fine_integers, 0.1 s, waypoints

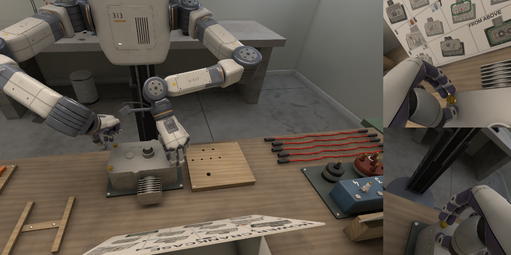R 476 -104 142, -5 2 -100, -96 26 6, 19, tips 15 30 124, 24 64 125, 7 64 125, -10 40 66, -22 39 60. L 561 101 118, 5 2 -100, -91 -42 -5, 17, tips 15 -31 124, 23 -63 126, 6 -63 125, -10 -40 66, -22 -39 60. Base. Camera 991 80 604, -76 14 -63, 16 99 3
47611,-10406,14204,18926,-24656,-723,1911,1509,2980,12416,2397,6379,12534,679,6402,12480,-955,3981,6636,-2177,3877,6005,56060,10072,11777,-26131,16648,-481,1730,1507,-3063,12412,2331,-6277,12559,616,-6308,12523,-996,-4031,6632,-2153,-3896,5959,0,0,0

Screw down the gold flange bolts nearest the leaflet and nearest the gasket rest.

51553,-10943,14643,18904,-24637,-703,1925,1519,2953,12420,2395,6386,12533,678,6315,12475,-1002,3989,6583,-2103,3878,5935,56141,10142,11239,-26085,16657,-400,1630,1495,-3087,12462,2380,-6291,12562,613,-6284,12536,-1012,-4040,6559,-2098,-3849,5904,-3,-21,1
